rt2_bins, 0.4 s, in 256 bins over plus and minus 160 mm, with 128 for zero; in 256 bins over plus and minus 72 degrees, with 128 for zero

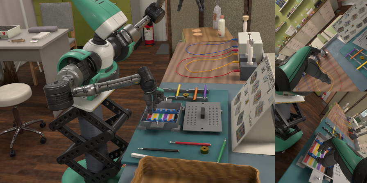R 428 -208 81, 3 -2 -100, -15 99 -3, 18, tips 15 30 124, 24 63 126, 6 63 125, -10 41 66, -21 39 60. L 480 280 410, 0 0 -100, -100 0 0, 96, tips 15 12 123, 21 -106 124, 4 -106 125, -13 -107 122, -28 -104 102. Base. Camera 893 -1366 765, -37 82 -43, 92 38 -8

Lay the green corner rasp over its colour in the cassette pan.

0 128 128 128 128 128 128 73 128 95 127 121 161 127 128 114 90 128 128 128 128 128 128 128 128 128 128 128 128 0 128 128 128 128 128 128 128 128 128 128 128 128 128 128 128 128 128 128
